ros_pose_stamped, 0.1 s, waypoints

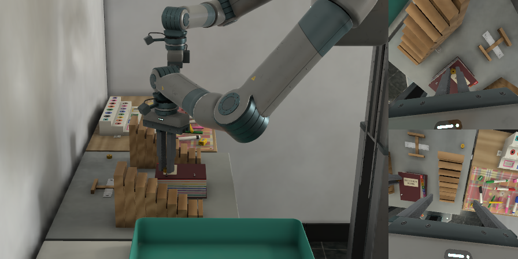R 516 -216 213, 0 0 -100, -1 -100 0, 128. L 537 50 92, 0 0 -100, 84 -55 0, 17. Base. Camera 477 1567 760, -1 -94 -34, -100 1 1
right_pose: {position: {x: 0.5158, y: -0.2161, z: 0.2133}, orientation: {x: -1.000, y: 0.004, z: 0.000, w: 0.001}}
right_gripper: {position: 0.1279}
left_pose: {position: {x: 0.5367, y: 0.0504, z: 0.0919}, orientation: {x: -0.880, y: -0.474, z: -0.001, w: 0.002}}
left_gripper: {position: 0.0169}
base: {forward: 0.0000, left: 0.0000, turn_left: 0.000}

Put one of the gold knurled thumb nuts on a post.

right_pose: {position: {x: 0.5158, y: -0.2163, z: 0.2132}, orientation: {x: -1.000, y: 0.005, z: 0.002, w: 0.001}}
left_pose: {position: {x: 0.5360, y: 0.0492, z: 0.0863}, orientation: {x: -0.880, y: -0.474, z: -0.001, w: 0.002}}
left_gripper: {position: 0.0111}
